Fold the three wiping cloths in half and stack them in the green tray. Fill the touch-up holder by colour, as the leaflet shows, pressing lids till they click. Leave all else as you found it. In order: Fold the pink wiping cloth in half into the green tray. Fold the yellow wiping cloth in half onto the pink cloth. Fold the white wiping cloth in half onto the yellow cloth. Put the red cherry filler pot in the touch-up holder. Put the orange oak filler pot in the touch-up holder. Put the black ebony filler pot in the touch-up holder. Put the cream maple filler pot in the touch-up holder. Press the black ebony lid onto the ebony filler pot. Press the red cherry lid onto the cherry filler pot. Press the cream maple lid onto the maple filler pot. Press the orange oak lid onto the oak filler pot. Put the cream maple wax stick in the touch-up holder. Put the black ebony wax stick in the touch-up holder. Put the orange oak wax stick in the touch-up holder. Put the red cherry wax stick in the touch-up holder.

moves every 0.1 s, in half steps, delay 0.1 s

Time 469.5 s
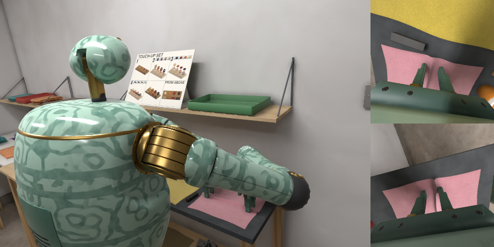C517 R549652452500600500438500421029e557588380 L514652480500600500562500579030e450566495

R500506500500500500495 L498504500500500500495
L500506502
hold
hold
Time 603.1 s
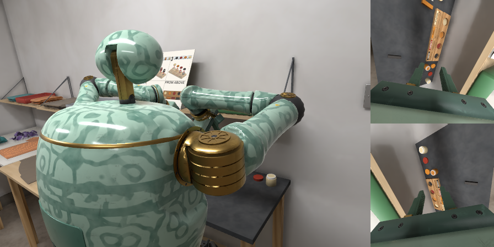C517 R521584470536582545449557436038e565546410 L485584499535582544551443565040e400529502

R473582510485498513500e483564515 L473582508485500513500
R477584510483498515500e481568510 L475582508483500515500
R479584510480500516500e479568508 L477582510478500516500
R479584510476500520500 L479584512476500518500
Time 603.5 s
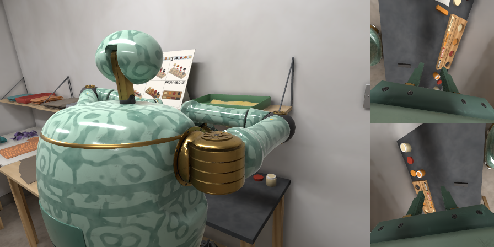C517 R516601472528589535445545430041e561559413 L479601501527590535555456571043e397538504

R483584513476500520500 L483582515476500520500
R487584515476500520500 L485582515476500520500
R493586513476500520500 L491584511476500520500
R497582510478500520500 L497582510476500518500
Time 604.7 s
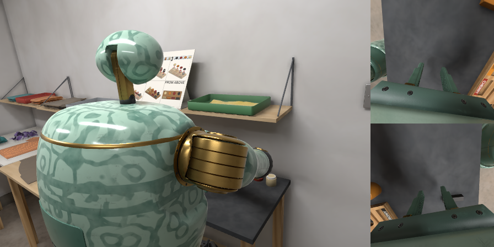C517 R513643479500600499438499422041e547585415 L476643507500600500562501579043e411556507

hold
B500503500
B500509500
B500516500
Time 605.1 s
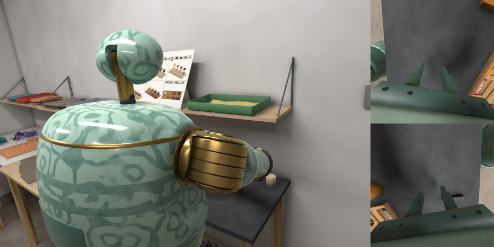C517 R512643479500600500438500422041e546585415 L476643508500600500562500579043e411556507

B500523500
B500529500
B500535500
B500540500
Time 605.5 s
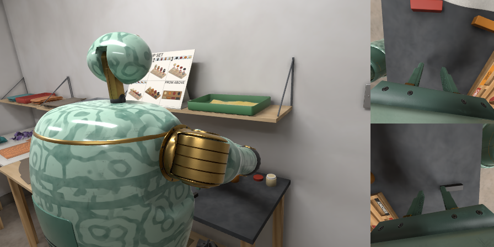C517 R504643486500600500438500422041e539585421 L467643514500600500562500579043e404556513

B500544500
B500549500
B500553499
B500555499
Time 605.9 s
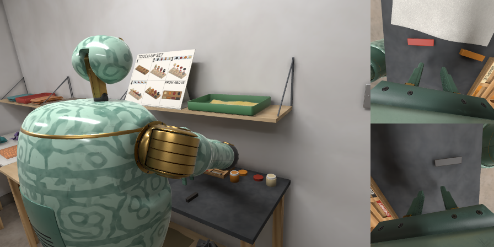C517 R489643498500600500438500422041e525585432 L452643526500600500562500579043e389556524

B500557500
B500558500
B501558500
B501556500
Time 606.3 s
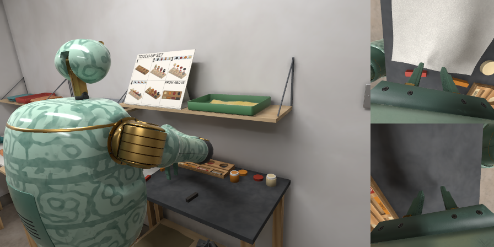C517 R470643513500600500438500422041e506585447 L433643541500600500562500578043e371556539

B500555500
B500553500
B500549500
B500546500
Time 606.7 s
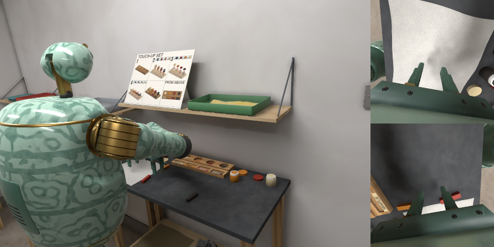C517 R452643527500600500438500422041e488585461 L415643556500600500562500579043e352556554

B500541500
B500535500
B500530500
B500524500
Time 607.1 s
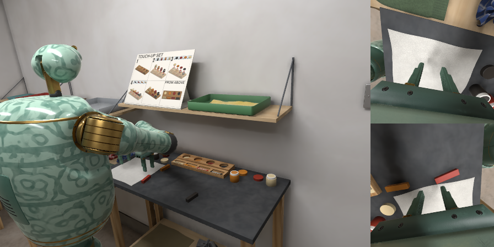C517 R439643538500600500438500422041e474585472 L402643566500600500562500578043e339556564

B500517500
B500510500
L502498496500500500500
hold
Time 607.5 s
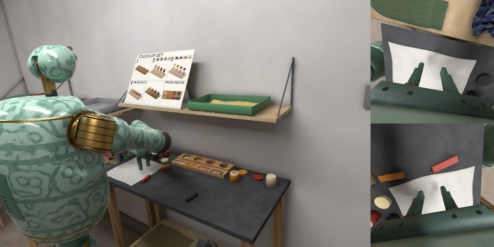C517 R434643542500600500438500422041e468585477 L397643570500600500562500578043e332556569

hold
hold
R500504502 L498504502
R502510504500498500500 L500510504500498500500
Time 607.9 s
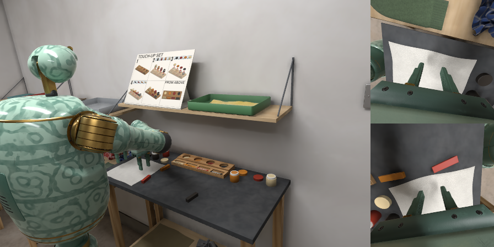C517 R434643541500600500438500422041e468585477 L397643570500600500562500578043e332556569

R503516506500496500500 L500516504
R501522508 L499522506500498500500
R501526506500498500500 L499526506500498500500
R502526504500498500500 L500528504500498500500
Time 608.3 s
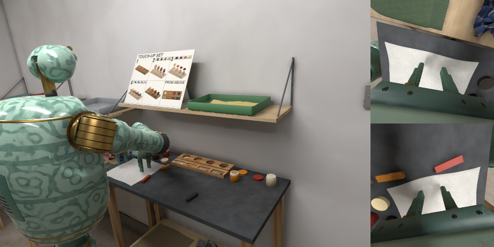C517 R434647543500600500439500421041e466586478 L397646570500600500561500579043e333558569

R502520504 L500522502500498500500
R500514504 L500514504
L500508504
hold
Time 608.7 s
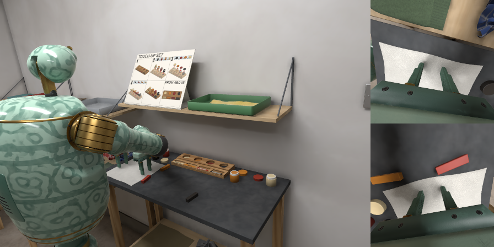C517 R434650543500600500440500420041e464588477 L397650570500600500560500580043e334561569

hold
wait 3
R502504504
hold
hold
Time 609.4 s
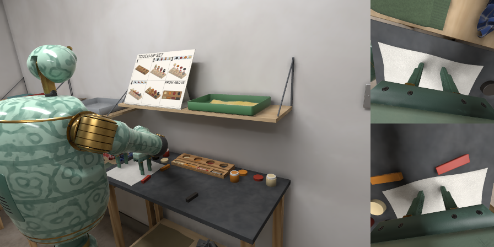C517 R435651543500600500440500420041e464588477 L397651571500600500560500580043e334561569

hold
L500502502
R500504502 L500504502
R500506502 L500506502
R500508502 L500506502
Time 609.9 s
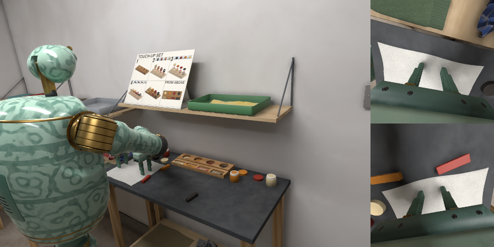C517 R434651543500600500440500420041e464588478 L397651571500600500560500580043e334561569

R502506502 L500506502
R500508502 L500506502
L500506502
R500506502 L500508502
hold
R500504502 L500506502
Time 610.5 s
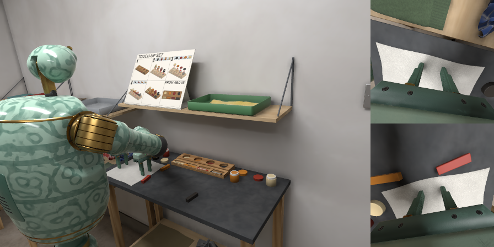C517 R434652543501600500440500420041e463589478 L397652571500600500560500580042e334562569

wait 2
Le494514497
L500506500e484534495
Le479548490
Le479554488
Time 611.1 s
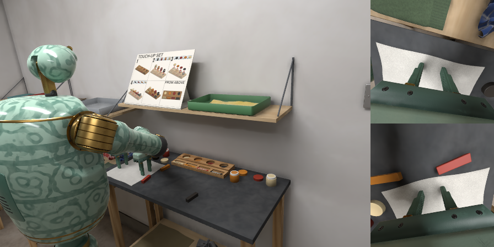C517 R434652543500600500440500420041e463589478 L397652571500600500560500580042e333565568

L502506500e481554484
Le483556482
Le486556481
R500504500 Le488556479
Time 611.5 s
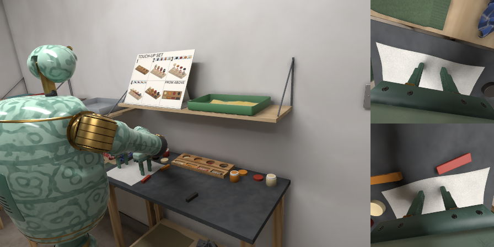C517 R434652544501600500440500420041e463588478 L397652571500600500560500580042e329575566

Le490554475
L502506498e494554473
Le496554472
hold
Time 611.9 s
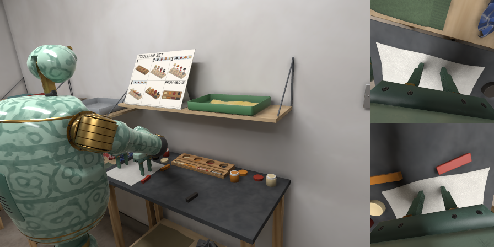C517 R434652544500600500440500420041e463588477 L397652571500600500560500580042e327586561

Le499520490
hold
hold
hold
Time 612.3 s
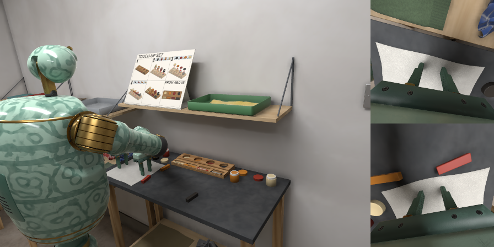C517 R434652543500600500440500420041e463589478 L397652571500600501560500580042e326591559

hold
R502506502502500500500 L502504498
hold
hold
R500504500500500498500
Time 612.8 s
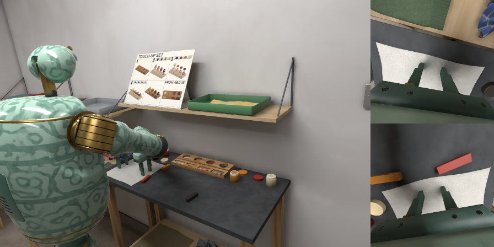C517 R434652544500600501440501420041e464589477 L397652571500600501560500580042e326591559

hold
L502506498
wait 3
R500506500 L502504500500500498500
R500506500500500502494 L502504500500500498493
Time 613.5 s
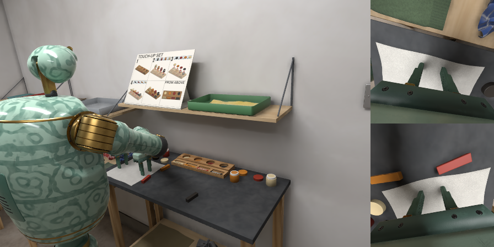C517 R434652544501600501440501420041e464589477 L397652571500600501560500580042e326591559

hold
hold
hold
R502504500500500500493 L502504500500500500493
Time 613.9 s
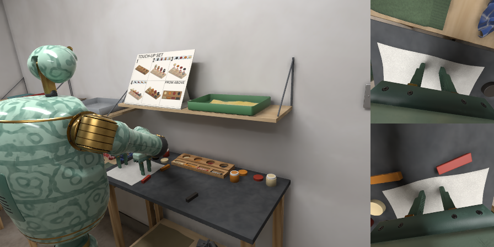C517 R434652544500600501440501420036e464589477 L397652571500600501560499580036e326591558

hold
R502506500
hold
R502506500500500500493 L502506500500500498494
hold
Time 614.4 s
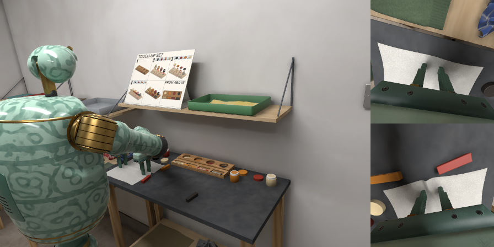C517 R434652544500600501440501420030e464589477 L397652571500600501560499580030e326591558

hold
L500504500
R502504500500500498493 L500504500500500500493
hold
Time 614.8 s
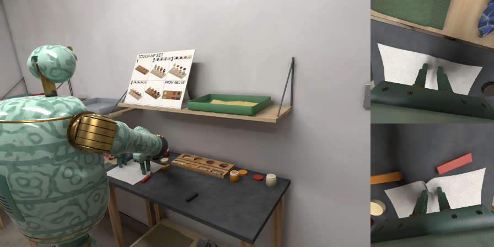C517 R434652544500600501440501420017e464589477 L397652571501600501560499580018e326591558

R500506500500500500500
hold
R502506500500500500494 L502506500500500500494
hold
L502504500
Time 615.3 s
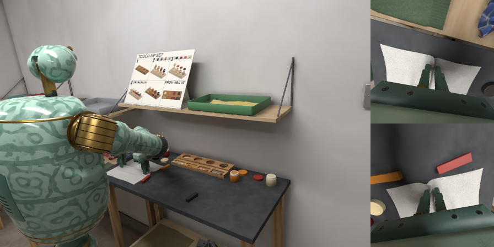C517 R434652544500600501440501420012e464589477 L397652571500600501560499580013e326591558

hold
R502506500500500500494 L500504500500500500494
R502504500500500500494 L500504500500500500494
L500506500500500500495
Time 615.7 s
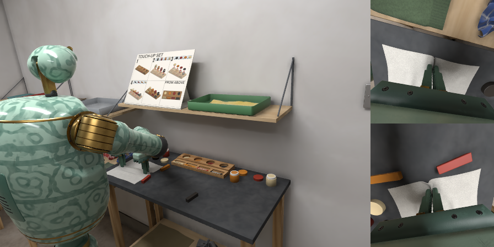C517 R434652544500600501440501420005e464589477 L397652571500600501560499580005e326591558

R502506500
L500504498
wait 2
L500506500
hold
R502504500
hold
R502506500 L500504498
hold
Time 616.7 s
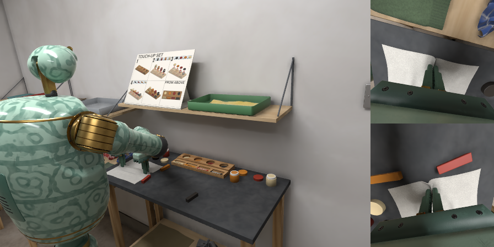C517 R434652544500600501440501420004e464589477 L397652571500600501560499580002e326591558

hold
hold
L500506498
hold
R502504500
hold
R502506500
L500504500
hold
hold
L500506498
hold
R502504500
hold
R502506500
L500504500
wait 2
L500506498
R502504500
hold
R502506500
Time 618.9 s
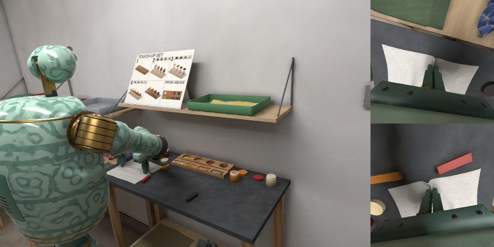C517 R434652544500600501440501420004e464589477 L397652571500600501560499580002e326591558

L500504500
hold
hold
L500506498
hold
hold
R502504500
hold
R502506500 L500504500
hold
hold
L500506498
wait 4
R502504500
L500504500
hold
hold
R502502500 L500502498
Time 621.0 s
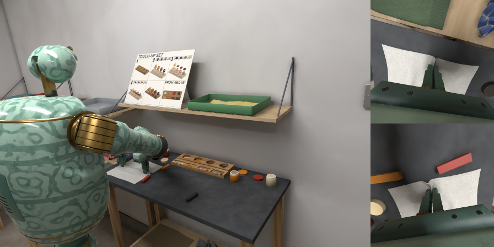C517 R434652544500600501440501420004e464589477 L397652571500600501560499580002e326591559

R502498500 L500498498
R502496500 L500496498
R500494498500500500495 L500494500
R500492498 L500492500
R500488500 L500488500
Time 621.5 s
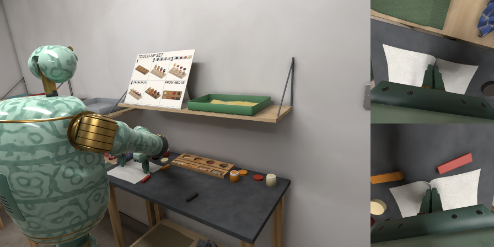C517 R435651544500600501440501420002e464589477 L397651571500600500560500580002e326590559

R500484500 L500482500
R500478498 L498478500
R500476498 L500476500
R500476500 L500478498
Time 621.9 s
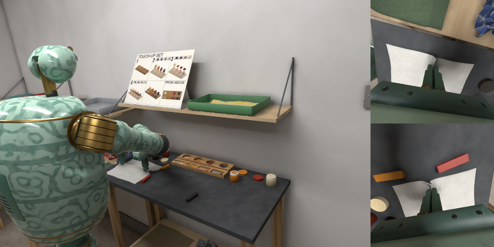C517 R435648544500600501440501420002e465587478 L397648571500600501560499580002e326589560

R500486500 L500486500
hold
hold
hold
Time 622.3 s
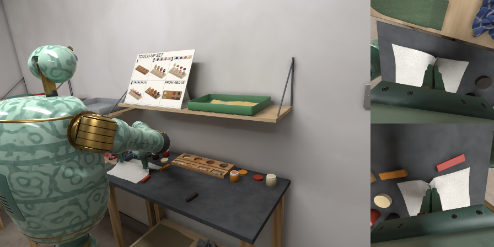C517 R435645544500600501440501420002e466586478 L397645571500600501560499580002e326587560

hold
hold
R498498496
hold
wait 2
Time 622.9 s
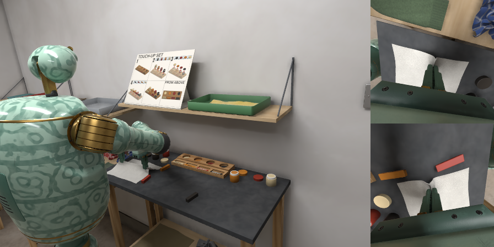C517 R434645543500600501440501420002e466586478 L397645571500600501560499580002e326587560

R498496498504500496500 L498496498504500496500
R498492498511500493500 L498490496509500493500
R496484496515500489500 L497482494513500487500
R497478494517500485500 L497478494517502485500
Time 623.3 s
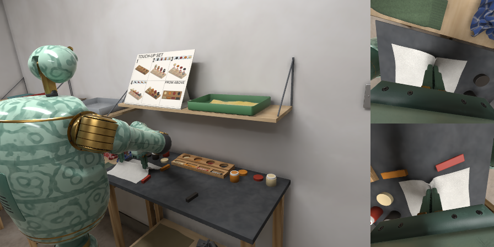C517 R434644543504600506440507420002e467586477 L397644571504600505560494580002e324587560

R497474494520500484500 L497474494520502484500
R496472496520500484500 L497472494522500484500
R496468496520502484500 L495468493521500486500
R495466493520502484500 L495466493519500486500
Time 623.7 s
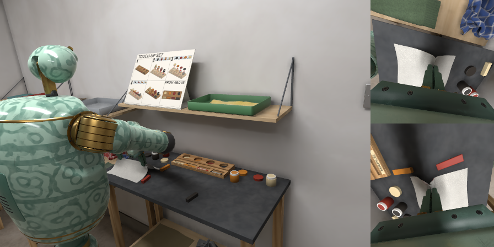C517 R433638542515597520442525422002e471585475 L396638569515597519558475577002e317586559

R495462493522500484500 L497462494520500484500
R497458494520500484500 L497460494520500484500
R497454494517500485500 L499456494519500486500
R499452494515500487500 L500452496517502487500
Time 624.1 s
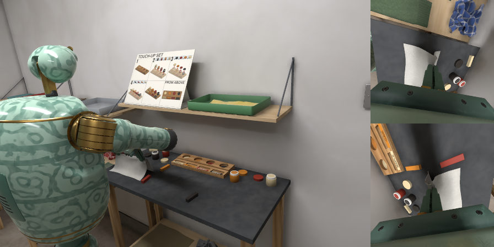C517 R432630540526591534445542428002e474582475 L395630568526591533555458572002e310584558

R503450492513502489500 L505450494515502489500
R507448489511502491500 L509448491511500491500
R513448487511502491500 L513448489511500493500
R517450485511502493500 L517450485511502493500
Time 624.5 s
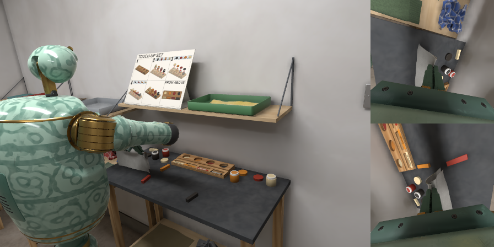C517 R433619538532585542448553433002e476576476 L397619567533585542551447567002e308582558

R522454482507502495500 L524454482508502495500
R526458478505502494500 L528458478505502494500
R532464475505500494500 L532464477504500496500
R533470473504500496500 L534470475504500496500
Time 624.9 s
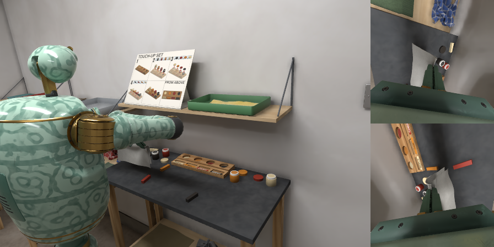C517 R438610534536581546450559436002e481570474 L402610563537581546550441564002e314581560

R528478478 L530478479
R519486486500502498500 L519486486502500498500
R509494493 L509494493
hold
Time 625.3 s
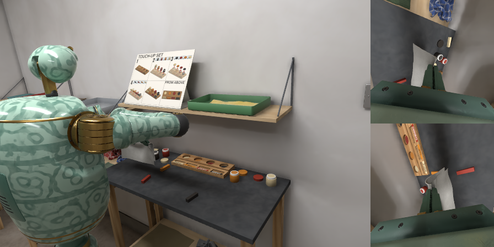C517 R444606530538580547451560437002e487566470 L407606559538580547549439563002e323581563

hold
hold
R500500500502500500500
hold
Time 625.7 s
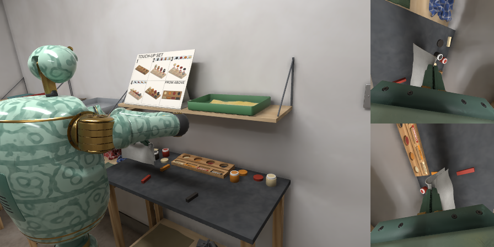C517 R444606530538580547451560437002e487566470 L407606559538579547549439563002e323581563

B500496500
B500487500
B500477500
R505498494 B500468500
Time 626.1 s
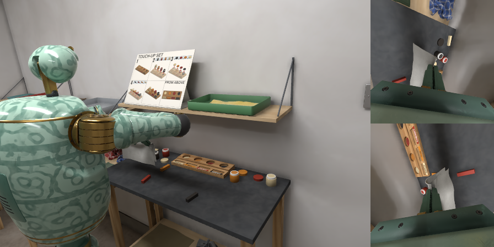C517 R446606529538579547451561438002e489566468 L409606557538579547549439563002e325581561

B500459500
B500452500
B499446501
B499442501
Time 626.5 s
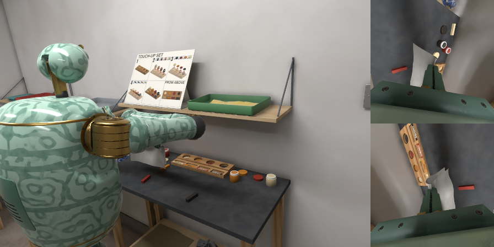C517 R460606517538579548451561438002e502566458 L424606546538580547549439563002e338581551

B500439500
B500438500
B500439500
B500443500
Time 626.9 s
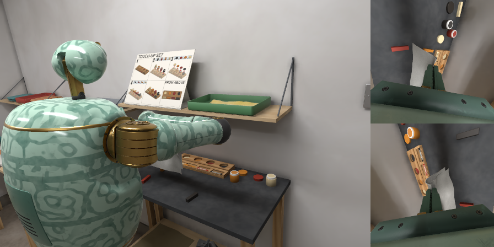C517 R481606501538579548451561438002e521566442 L444606530538580547549439563002e358581535

B500448500
B499455500
B500463500
B500471500
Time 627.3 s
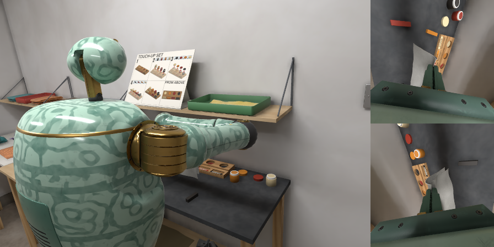C517 R497606488537579548451561438002e539566429 L461606517538580547549439563002e375581521

B500481500
hold
hold
hold
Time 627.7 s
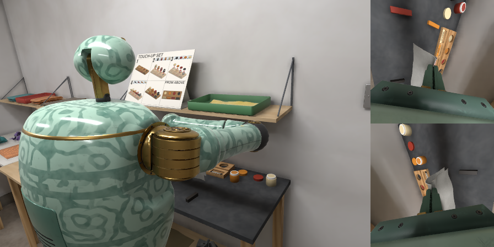C517 R503606484537579548451561438002e546566423 L466606512538579548549439563002e382581516

hold
hold
hold
hold
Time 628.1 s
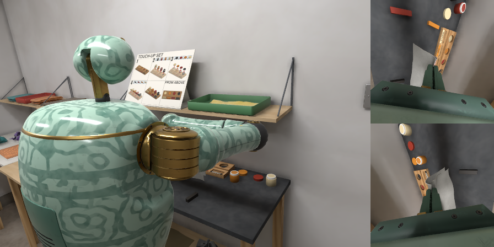C517 R502606484538579548451561438002e545566423 L466606513538579547549439563002e382581516

hold
hold
hold
hold
hold
